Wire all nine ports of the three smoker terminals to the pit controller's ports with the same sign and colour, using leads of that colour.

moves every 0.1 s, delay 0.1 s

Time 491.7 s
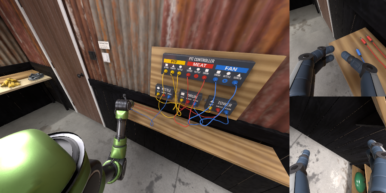C534 R590691277561547564566426491126t500425646i512574647m488574647e521644168 L455634410447564556580516558015t500517646i512484647m488485646e459651304 E527534

L553534534499483515500
L550531531499485514500
L541525526499488511500
L532520519499491509500
L519511511
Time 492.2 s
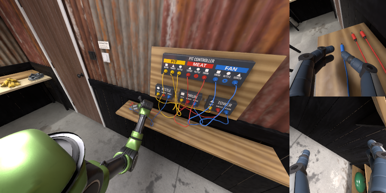C534 R590691276561547564567426491126t500425646i512574647m488574647e520644167 L471646422426553541562531573015t500517646i512484647m488485646e471645312 E527534

hold
hold
hold
hold
L491501503500503500500t500499499
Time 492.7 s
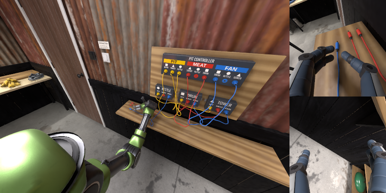C534 R590691276561547564566426491126t500425646i512574647m488574647e520644167 L475648424423551539559533574015t500517646i512484647m488485646e475642315 E527534

L481503507500506500500t500495498i500503499m500502499
L470508510500509499500t500499500i500502500m500501500
L467512511501510499500t500496499i500504499m500503500
L474516510501508499500t500491497i500507498m500507498
L484518507t500501500i500499500m500500501
